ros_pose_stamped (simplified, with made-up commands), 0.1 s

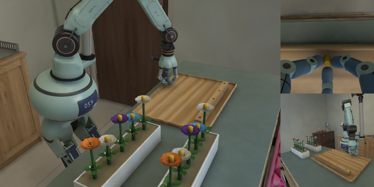R 348 285 32, 0 0 -100, 51 86 0, 11, tips 0 -15 146, 12 8 146, -10 6 144. Base. Camera 918 -985 699, -44 77 -46, 87 48 -3
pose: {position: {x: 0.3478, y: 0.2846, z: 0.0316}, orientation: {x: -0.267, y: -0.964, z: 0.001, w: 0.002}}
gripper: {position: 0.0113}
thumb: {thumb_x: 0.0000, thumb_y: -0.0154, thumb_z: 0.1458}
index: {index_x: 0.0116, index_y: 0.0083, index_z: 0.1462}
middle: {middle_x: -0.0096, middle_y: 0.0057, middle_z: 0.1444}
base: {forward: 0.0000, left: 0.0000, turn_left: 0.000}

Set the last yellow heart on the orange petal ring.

pose: {position: {x: 0.3516, y: 0.2617, z: 0.0584}, orientation: {x: -0.267, y: -0.964, z: 0.000, w: 0.002}}
gripper: {position: 0.0000}
thumb: {thumb_x: 0.0000, thumb_y: -0.0127, thumb_z: 0.1446}
index: {index_x: 0.0079, index_y: 0.0046, index_z: 0.1443}
middle: {middle_x: -0.0084, middle_y: 0.0050, middle_z: 0.1439}
base: {forward: -0.0001, left: 0.0001, turn_left: 0.000}
